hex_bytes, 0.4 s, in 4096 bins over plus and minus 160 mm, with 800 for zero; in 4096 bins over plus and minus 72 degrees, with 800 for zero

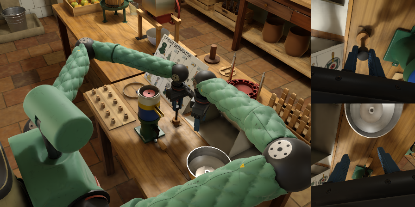R 182 860 886, 0 100 0, -46 0 -89, 61. L 109 1001 1144, 0 100 0, -87 -1 -50, 22. Base. Camera 1112, 0 65 76, 100 0 0

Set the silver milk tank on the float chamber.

91B8B79C47FB80180099F7A9804597800800800FFC800800800
